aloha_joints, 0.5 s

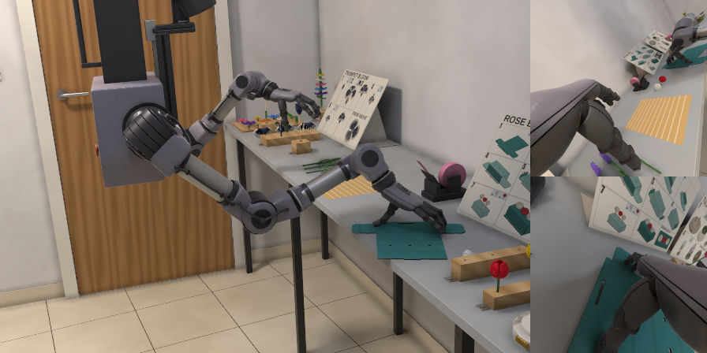R joints 41 -6 74 -24 -83 31, 671 -277 796, 0 0 -100, 85 -53 0, 96, tips 16 -38 106, 29 132 104, 5 133 105, -19 133 102, -45 125 82. L joints 30 45 117 74 -75 -9, 561 310 991, 33 -27 -91, -69 58 -42, 96, tips 15 12 123, 26 -105 124, 5 -106 125, -16 -106 122, -40 -102 103. Torso joints 291. Base. Camera -18 -1692 1419, 21 94 -28, 97 -23 -6
[0.522, 0.787, 2.047, 1.287, -1.310, -0.148, 1.00, 0.015, 0.012, 0.123, 0.026, -0.105, 0.124, 0.005, -0.106, 0.125, -0.016, -0.106, 0.122, -0.040, -0.102, 0.103, 0.708, -0.103, 1.284, -0.426, -1.442, 0.538, 1.00, 0.016, -0.038, 0.106, 0.029, 0.132, 0.104, 0.005, 0.133, 0.105, -0.019, 0.133, 0.102, -0.045, 0.125, 0.082, 0.291, 0.000, 0.000, 0.000]

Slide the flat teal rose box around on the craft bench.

[0.518, 0.794, 2.050, 1.291, -1.306, -0.146, 1.00, 0.015, 0.012, 0.123, 0.026, -0.105, 0.124, 0.005, -0.106, 0.125, -0.016, -0.106, 0.122, -0.040, -0.102, 0.103, 0.744, -0.128, 1.161, -0.624, -1.544, 0.935, 1.00, 0.018, -0.037, 0.107, 0.029, 0.132, 0.104, 0.005, 0.128, 0.109, -0.019, 0.133, 0.102, -0.045, 0.126, 0.082, 0.290, 0.000, 0.000, 0.000]
